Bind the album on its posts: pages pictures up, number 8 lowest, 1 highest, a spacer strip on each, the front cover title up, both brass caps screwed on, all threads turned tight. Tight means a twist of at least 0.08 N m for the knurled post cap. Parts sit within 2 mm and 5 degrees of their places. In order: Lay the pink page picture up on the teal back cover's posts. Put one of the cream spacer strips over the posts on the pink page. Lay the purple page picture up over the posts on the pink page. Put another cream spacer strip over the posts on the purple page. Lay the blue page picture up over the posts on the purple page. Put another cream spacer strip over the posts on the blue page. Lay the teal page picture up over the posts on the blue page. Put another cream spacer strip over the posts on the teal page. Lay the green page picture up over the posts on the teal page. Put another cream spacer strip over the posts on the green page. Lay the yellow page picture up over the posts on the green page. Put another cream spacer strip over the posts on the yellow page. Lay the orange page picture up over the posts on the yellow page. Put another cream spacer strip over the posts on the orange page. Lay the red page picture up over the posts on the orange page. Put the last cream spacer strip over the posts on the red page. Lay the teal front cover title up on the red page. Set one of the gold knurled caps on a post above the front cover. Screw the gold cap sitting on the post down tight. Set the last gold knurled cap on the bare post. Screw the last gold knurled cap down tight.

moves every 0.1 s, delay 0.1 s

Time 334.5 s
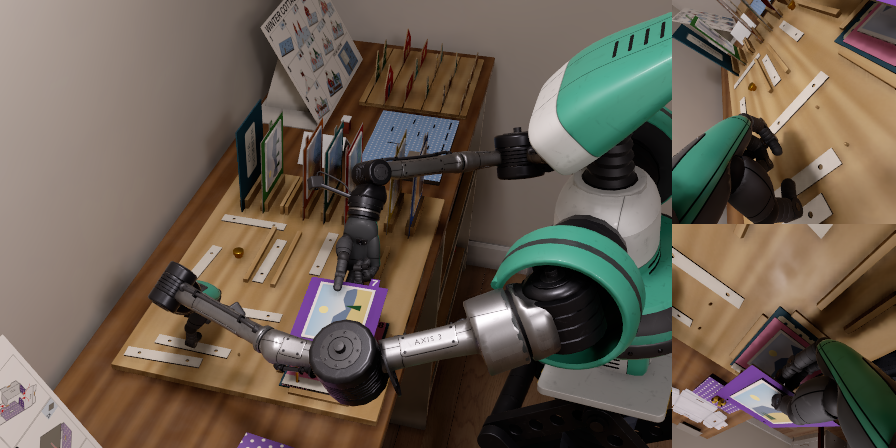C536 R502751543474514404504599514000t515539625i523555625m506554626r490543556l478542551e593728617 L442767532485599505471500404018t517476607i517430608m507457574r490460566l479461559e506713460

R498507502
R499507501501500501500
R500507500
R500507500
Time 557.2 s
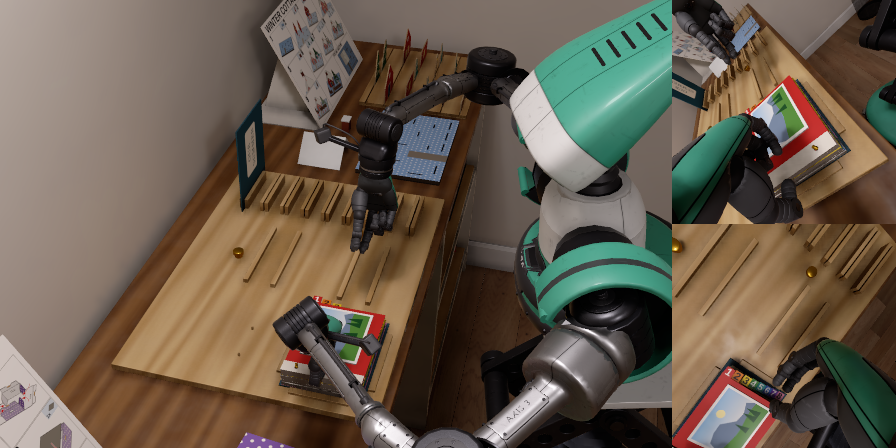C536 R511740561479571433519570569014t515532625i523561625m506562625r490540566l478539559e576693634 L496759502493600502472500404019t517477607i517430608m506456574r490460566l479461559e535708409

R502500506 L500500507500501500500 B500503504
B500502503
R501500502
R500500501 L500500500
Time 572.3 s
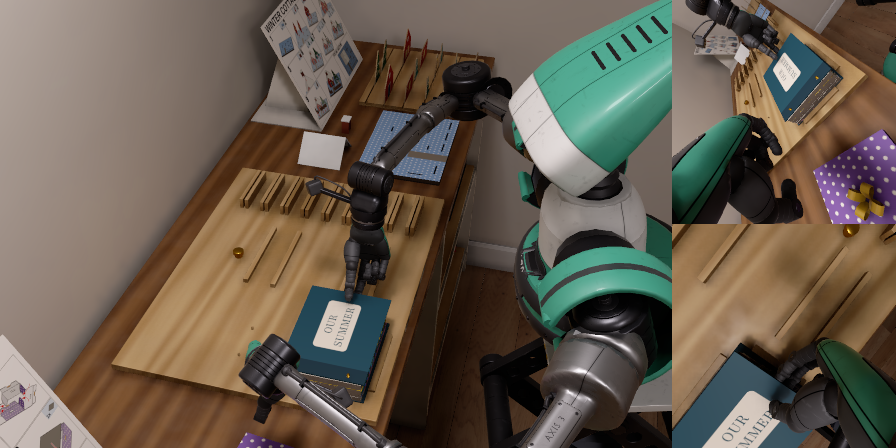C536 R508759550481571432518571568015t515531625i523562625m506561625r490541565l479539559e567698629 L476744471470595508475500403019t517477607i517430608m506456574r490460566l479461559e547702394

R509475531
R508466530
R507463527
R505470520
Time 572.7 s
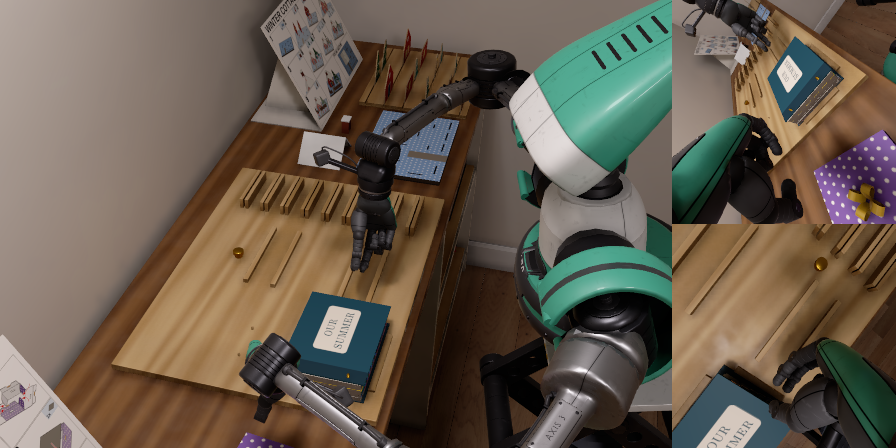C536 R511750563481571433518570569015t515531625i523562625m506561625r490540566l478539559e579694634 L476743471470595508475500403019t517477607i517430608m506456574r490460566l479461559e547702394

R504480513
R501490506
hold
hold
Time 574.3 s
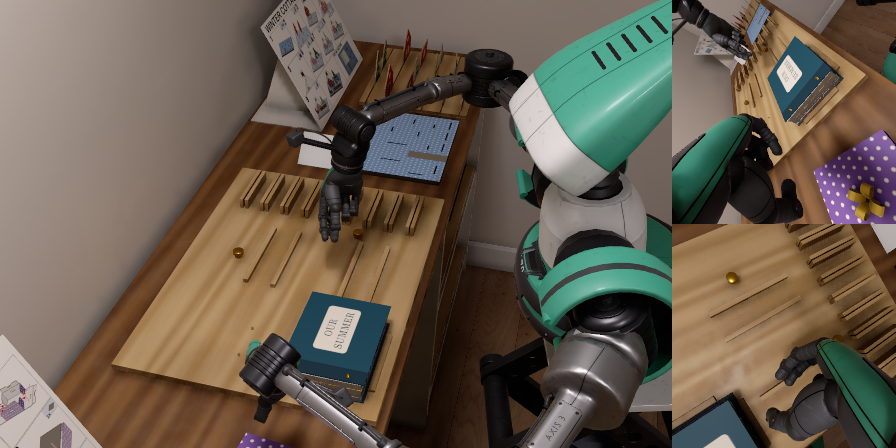C536 R498746576499581441479557579034t514522625i523571625m506572626r490540566l478539559e575693633 L476743471470595508475500403019t517477607i517430608m506456574r490460566l479461559e547702394

R478506508508483506500
R478507508507483506500
R477507508507483506500
R478507508507482506500
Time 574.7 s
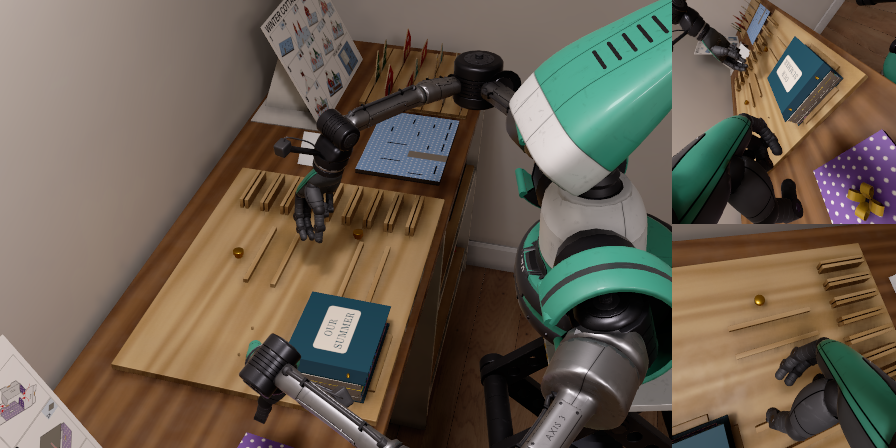C536 R489748580506587451455546576034t514522625i523571625m506572626r490540566l478539559e570693631 L476744471470595508475500403019t517477607i517430608m506456574r490460566l479461559e547702394

R479507508508482506500
R479506508508483506500
R479506508507483506500
R479506508507483506500
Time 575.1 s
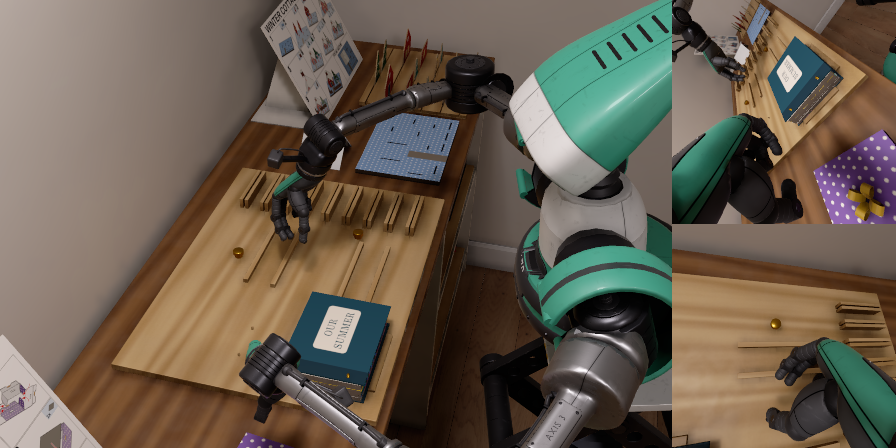C536 R480752584510592463433534566034t514522625i523571625m506572626r490540566l478539559e566695629 L476743471470595508475500403019t517477607i517430608m506456574r490460566l479461559e547702394

R479507508507483506500
R479507508507483506500e494499497
R480507508507482506500
R480506509508483506500
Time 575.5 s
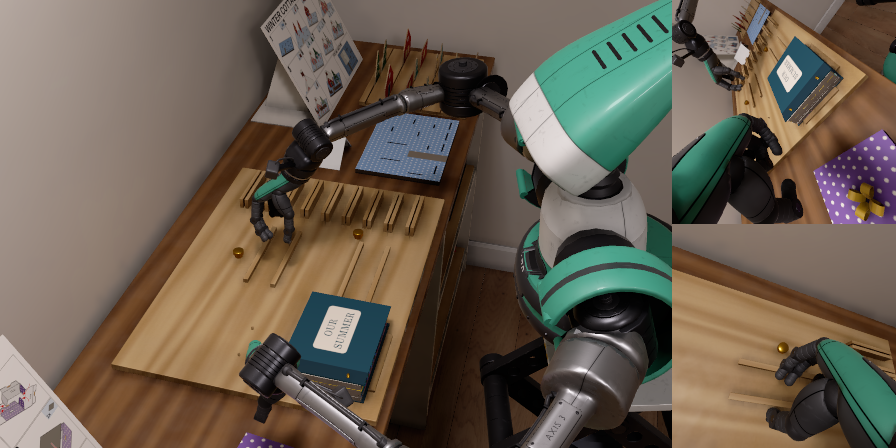C536 R471755588511596475416522550034t514522625i523571625m506572626r490540566l478539559e563696628 L476743471470595508475500403019t517477607i517430608m506456574r490460566l479461559e547702394

R480506509508483506500
R480506509507483506500
R480506508507482506500
R480507508507483506500
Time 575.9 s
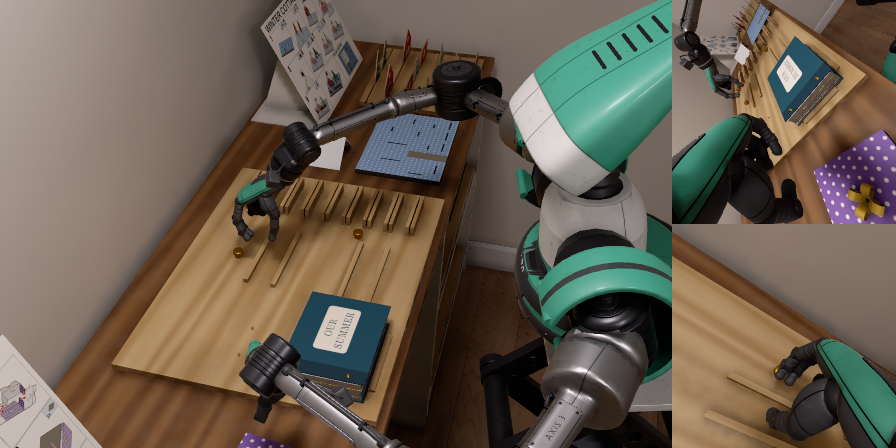C536 R463758592508599488405511529034t514522625i523571625m506572626r490540566l478539559e560696626 L476743471470595508475500403019t517477607i517430608m506456574r490460566l479461559e547702394

R480507508507483506500
R482506508506485506500
R486504505505488505500
R491503504503492503500
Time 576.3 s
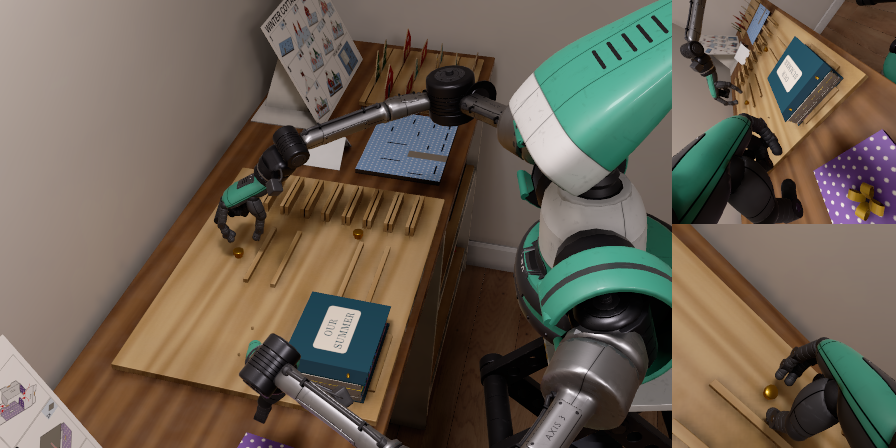C536 R455760595502600499400502507034t514522625i523571625m506572626r490540566l478539559e557698624 L476743471470595508475500403019t517477607i517430608m506456574r490460566l479461559e547702394

hold
R499500501501499501500
hold
hold
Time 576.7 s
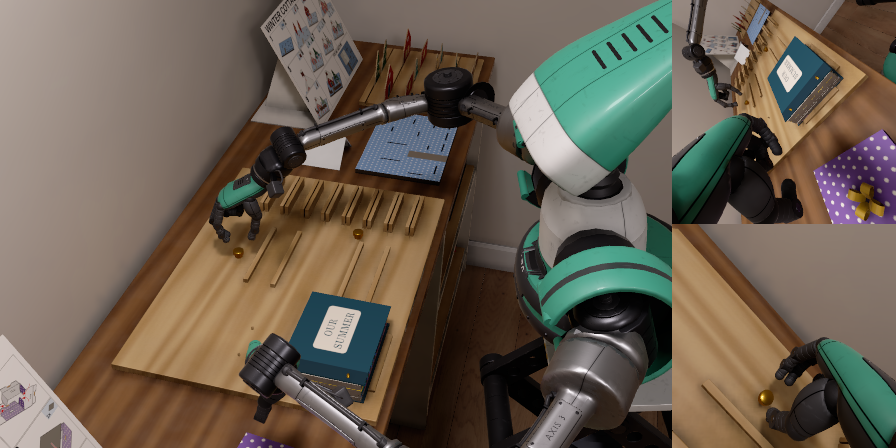C536 R453761596500600502400500501034t515522625i523571625m506572626r490540566l478539559e556699623 L476743471470595508475500403019t517477607i517430608m506456574r490460566l479461559e547702394

R500501500
R499504500
R498508501
R498511502500500501500
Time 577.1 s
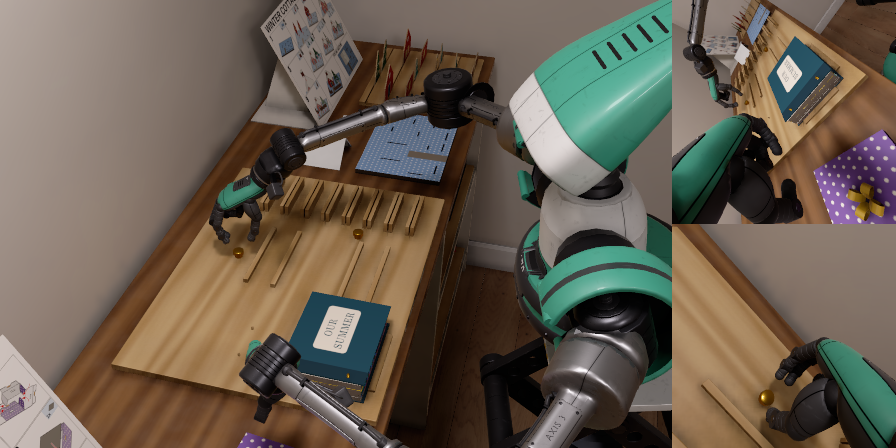C536 R453762596500600502400500501034t515522625i523571625m506572626r490540566l478539559e556699623 L476743471470595508475500403019t517477607i517430608m506456574r490460566l479461559e547702394

R499513501
R499514501500501501500
R499513501
R500511500e497501498
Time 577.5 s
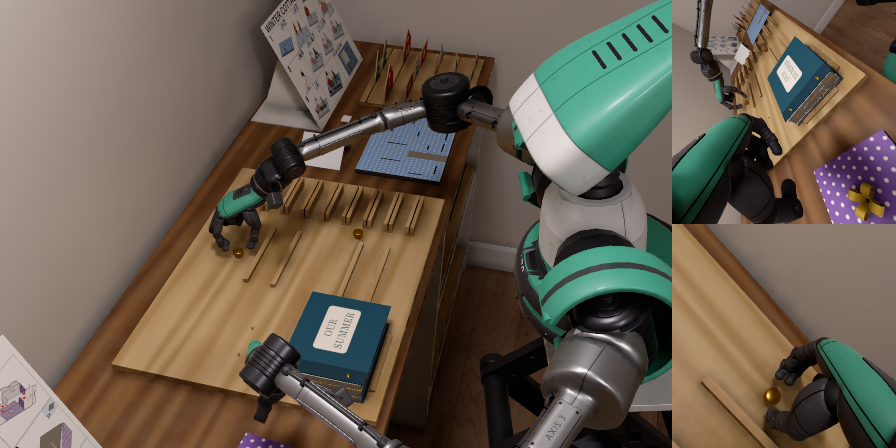C536 R452768597499600502400499502034t515522625i523571625m506572626r490540566l478539559e556701622 L476743471470595508475500403019t517477607i517430608m506456574r490460566l479461559e547702394

R501509499
R500505500
R500503500
hold
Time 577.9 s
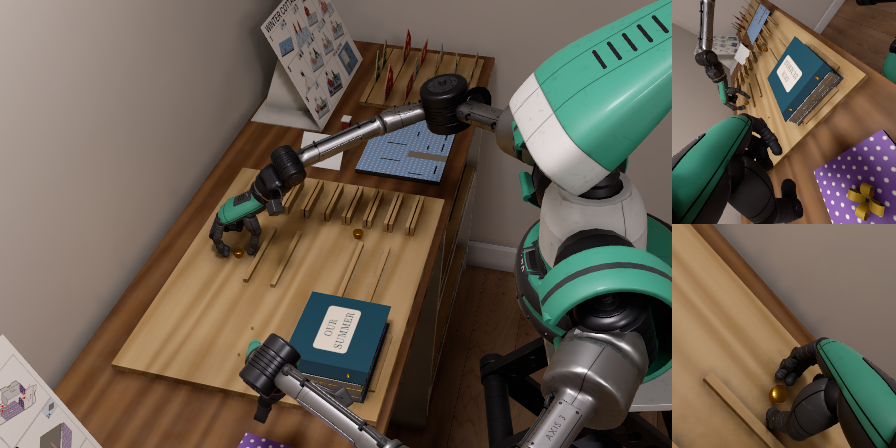C536 R452771597499600502400499502034t514522625i523571625m506572626r490540566l478539559e555702622 L476743471470595508475500403019t517477607i517430608m506456574r490460566l479461559e547702394

hold
Rt500504500i500498501m500496500
Rt500507500i500496501m500494500
Ri500495500m500494500
Rt500505500i500493500m500494500
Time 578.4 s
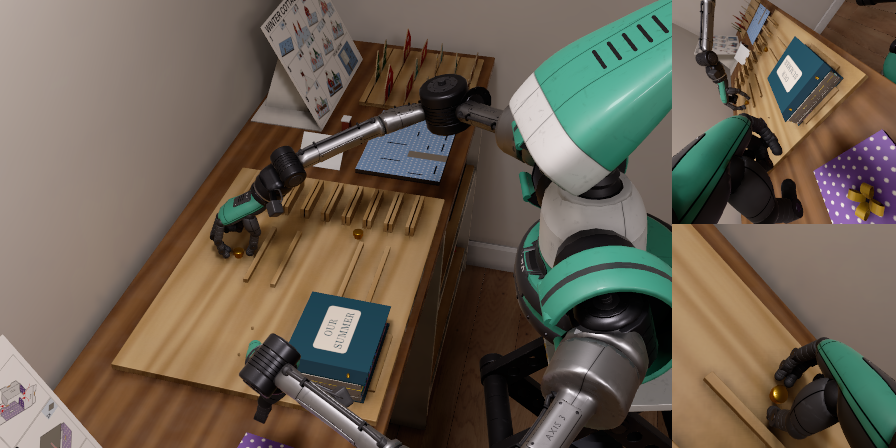C536 R452771597499600502400499502028t515526625i523569626m506568626r490540566l478539559e555702622 L476743471470595508475500403019t517477607i517430608m506456574r490460566l479461559e547702394

Rt500505500i500493500m500494500
Rt500505500i500494500m500494500
Rt500500499i500498499m500494499
Rt501505499i500496499m500498499
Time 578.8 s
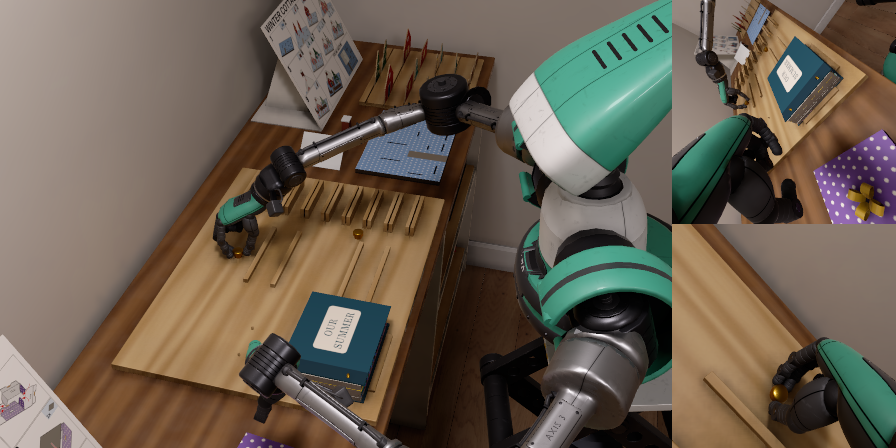C536 R452771597499600502400499502017t514530625i524562626m506562626r490540566l478539559e555702622 L476743471470595508475500403019t517477607i517430608m506456574r490460566l479461559e547702394

Rt501511497i499495498m500497498r500500498l501500498
Rt502516495i499493498m500495497r500500497
Rr500500497l501500497
R500499500i499492498m499493497r500500497
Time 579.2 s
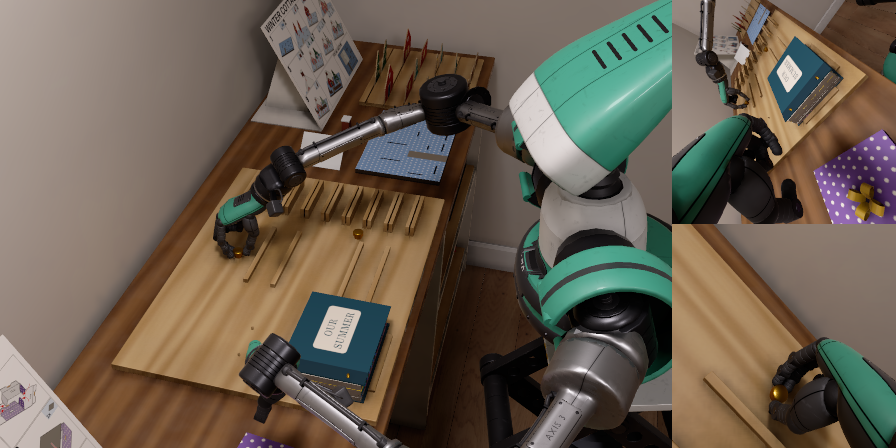C536 R452771597499600502400499502014t515531624i524561626m506561626r490540564l479539558e555702622 L476743471470595508475500403019t517477607i517430608m506456574r490460566l479461559e547702394

Rt501513496r500500497l500500498
Rr500500497l500500498
hold
Rr500500497l500501498 L500500499
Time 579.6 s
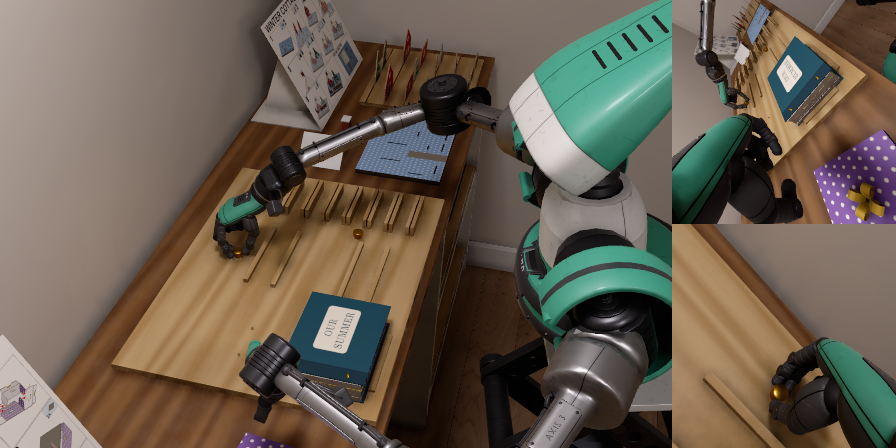C536 R452771597499600502400499502014t515532624i524561626m506561625r490540561l479540555e555702622 L476743471470595508475500403019t517477607i517430608m506456574r490460566l479461559e547702394

R500497500 L499500494
R501494500r500501498l500501498 L497499488
R501490499500499500500 L494499480500501500500
R503486496500497500500 L492499476
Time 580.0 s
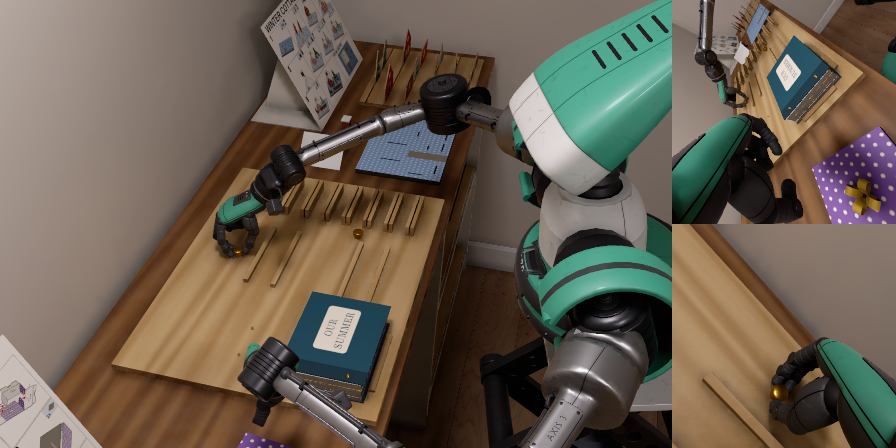C536 R452770597499600502400499502014t515532624i524561626m506561625r491540558l479541553e555702622 L476743469470595508475500403019t517477607i517430608m506456574r490460566l479461559e548702394

R507483488500493500500i498492497r499501499l500501499 L493500478499501499500
R511482481500489500500 L496500484
R516484475500484500500 L498500491
R518485471500481500500r500502499l500500499
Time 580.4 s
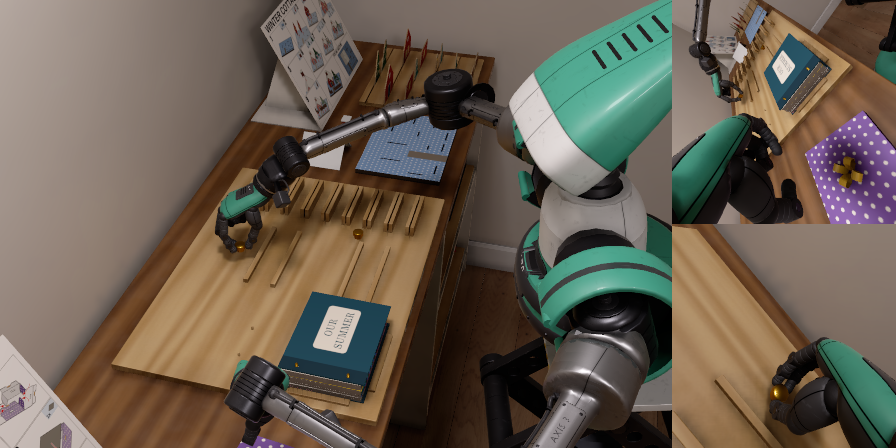C536 R454764593499600502400499493014t515532624i524561626m506560625r490541557l478542552e557700624 L473743460471595508473500404019t517477607i517430608m506456574r490460566l479461559e549701393

R520488469500480500500
R520491468500480499500
R520495468500480499500
R519496468500480499500e501497501
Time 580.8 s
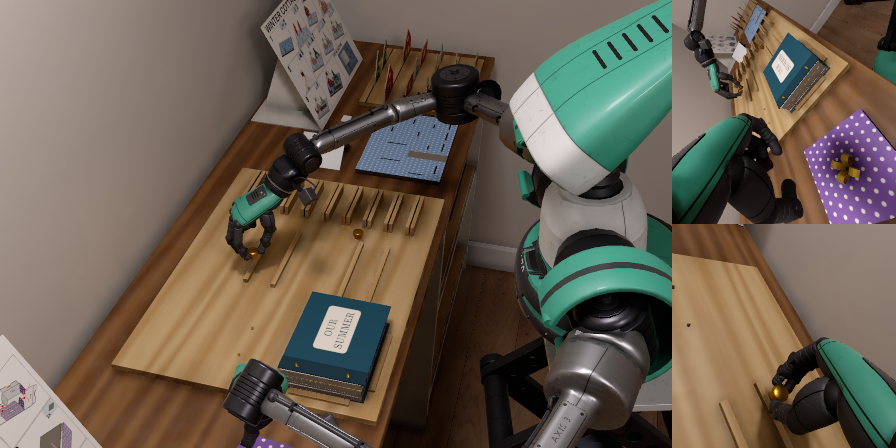C536 R462759580498600502406499466014t515532624i524561626m506560625r490543556l478542551e560698626 L473743459471595508473500404019t517477607i517430608m506456574r490460566l479461559e549701393

R519496468499480499500e499497500
R519496468499481499500e498498499
R520496468500481499500
R520495467500480500500
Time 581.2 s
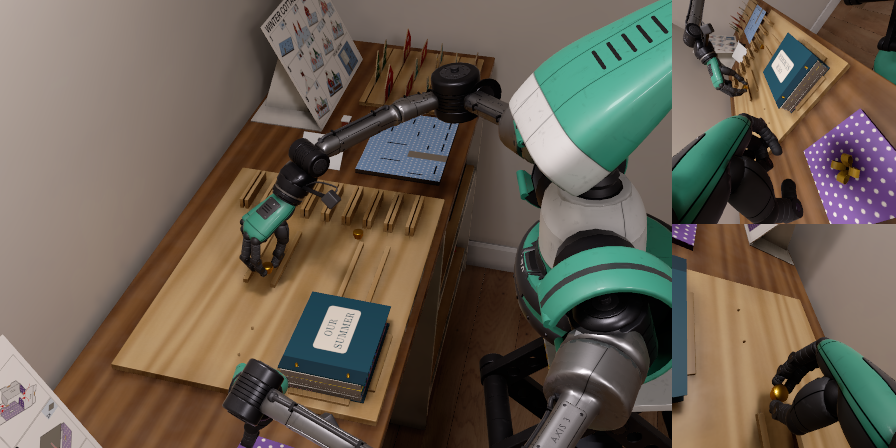C536 R470758567499600501419500441014t515532624i524561626m506560625r490543556l478542551e560698625 L473743459471595508473500404019t517477607i517430608m506456574r490460566l479461559e549702393

R519496467500480500500
R519496468500480499500
R519497468500480499500
R519496468500480499500
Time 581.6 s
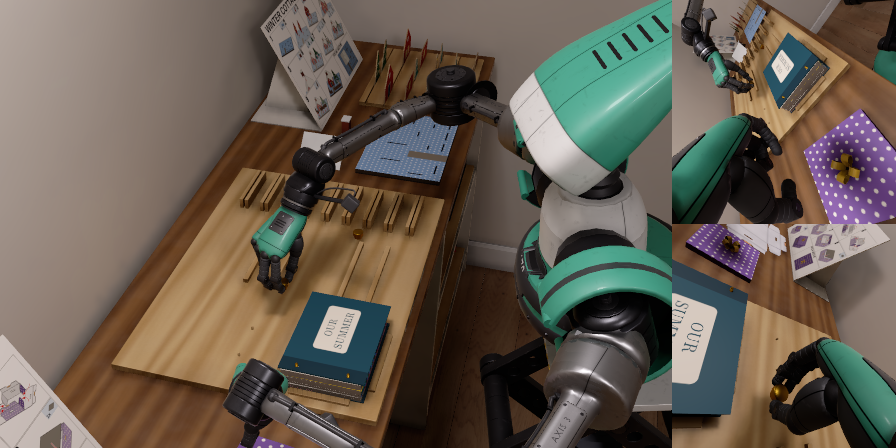C536 R478756553499600502439501420014t515532624i524561626m506560625r490543556l478542551e557698624 L473743459471595508473500404019t517477607i517430608m506456574r490460566l479461559e549701393

R519496467500480499500
R520496467500480499500e486500489
R520496468500480499500e486499489
R519496468499480499500
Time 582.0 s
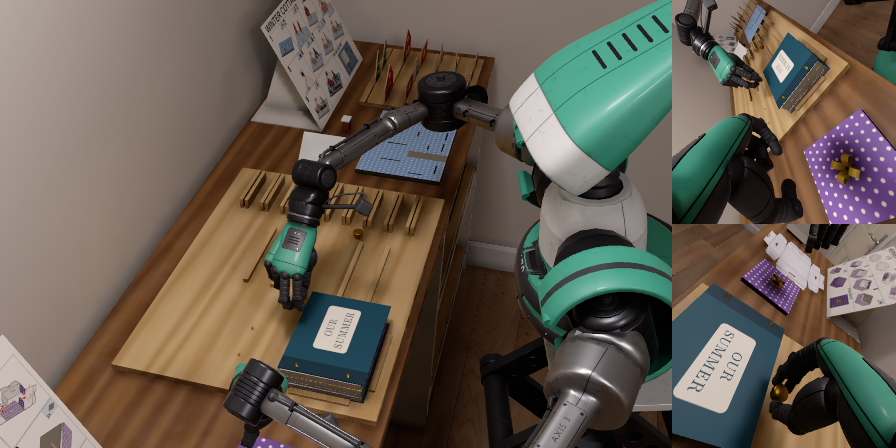C536 R486755539500600502465502406014t515532624i524561626m506560625r490543556l478542551e552699620 L473743459471595508473500404019t517477607i517430608m506456574r490460566l479461559e549701393

R519497468499481499500
R519496468500481500500 L500499500
R519496468500480500500
R519496468500480499500
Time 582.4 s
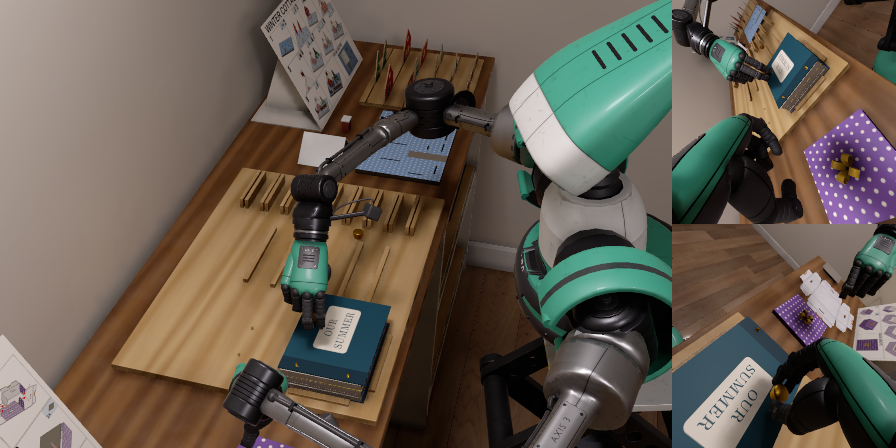C536 R493754526500600501492501400014t515532624i524561626m506560625r490543556l478542551e546700614 L473743459471595508473500404019t517477607i517430608m506456574r490460566l479461559e549701393

R519499468500480499500
R519501468500481499500e482501476
R519505469499481500500
R517506472499483500500
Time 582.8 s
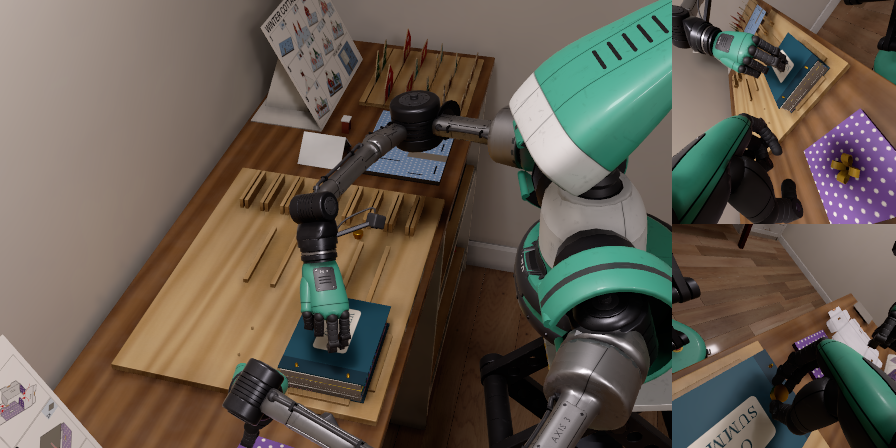C536 R501753513501600502521502402014t515532624i524561626m506560625r490543556l478542551e538702605 L473743459471595508473500404019t517477607i517430608m506456574r490460566l479461559e549701393

R514507479500487499500
R509504486500491500500
R504502494
hold
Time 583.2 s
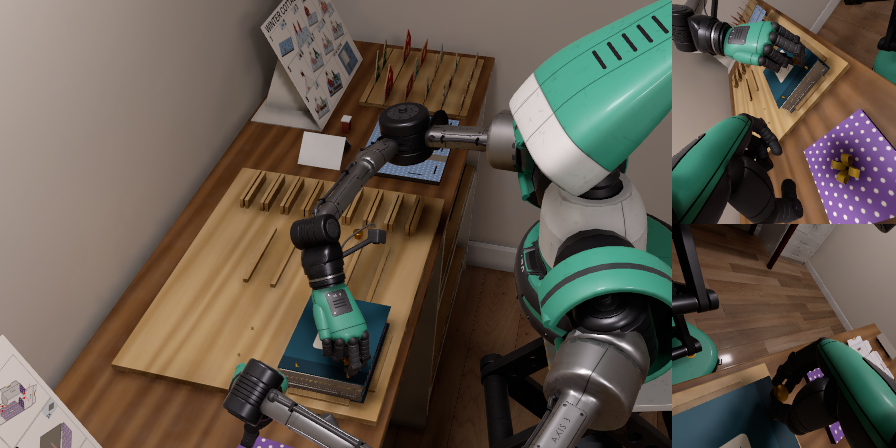C536 R507756503501600501540501408014t515532624i524561626m506560625r490543556l478542551e534704597 L473743459471595508473500404019t517477607i517430608m506456574r490460566l479461559e549701393

hold
hold
R500500500500488500500
R499500499500475500500
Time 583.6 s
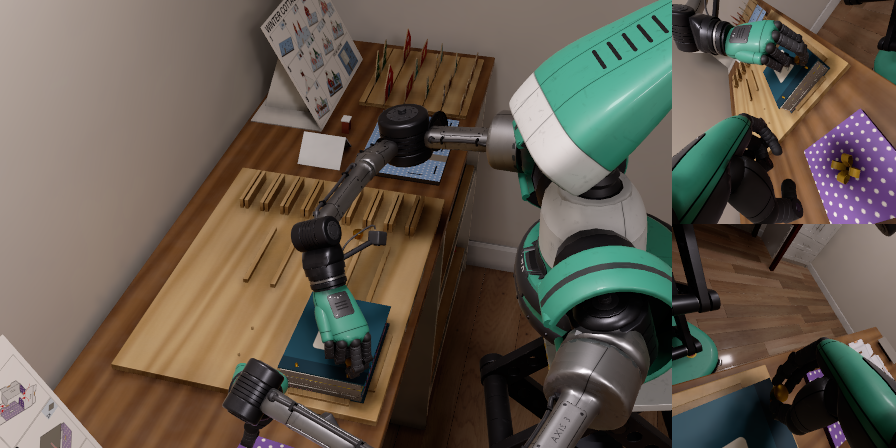C536 R507756503500600501541501409014t515532624i524561626m506560625r490543556l478542551e534704596 L473743459471595508473500404019t517477607i517430608m506456574r490460566l479461559e549701393

R498500499500463500500e486500467
R498500500500456500500
R499499500500451499500
R500499499500450499500e488494453
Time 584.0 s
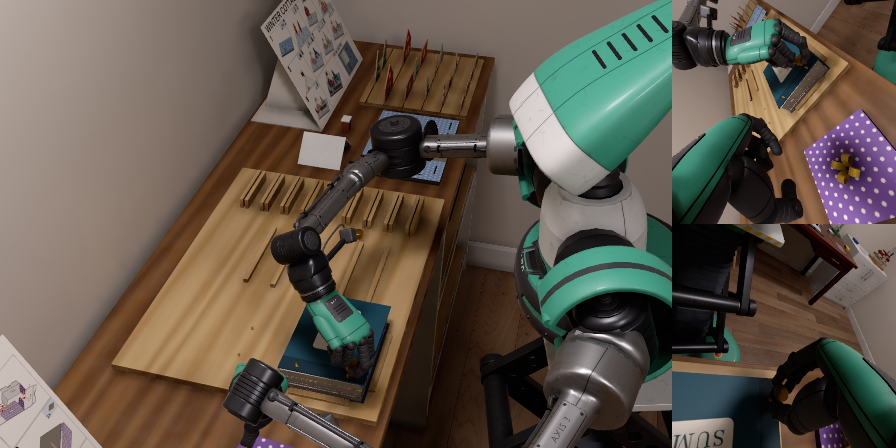C536 R507756503500600501578501437014t515532624i524561626m506560625r490543556l478542551e529705585 L473743459471595508473500404019t517477607i517430608m506456574r490460566l479461559e549701393

R499499499500451500500
R499500500501452500500e493485458
R499500500501458500500e496482466
R499500500501467500500e498482475
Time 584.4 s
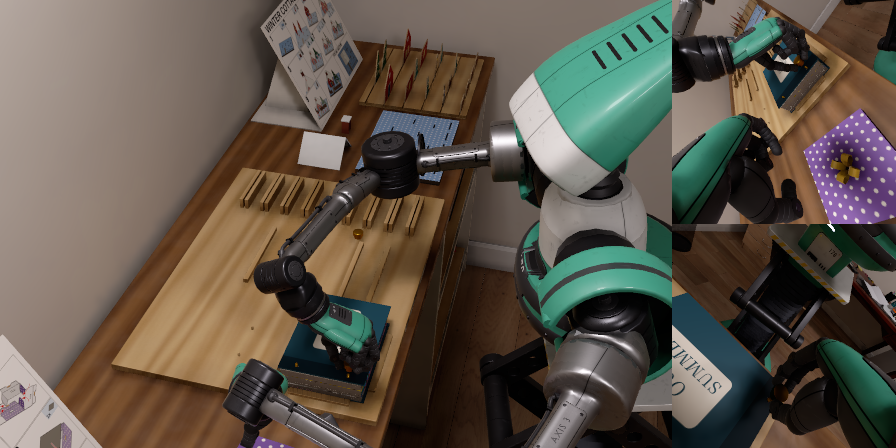C536 R507756503501600501600499502014t515532624i524561626m506560625r490543556l478542551e525701567 L473743459471595508473500404019t517477607i517430608m506456574r490460566l479461559e549702393

R499500501500482500500
R500500501500493500500
hold
hold
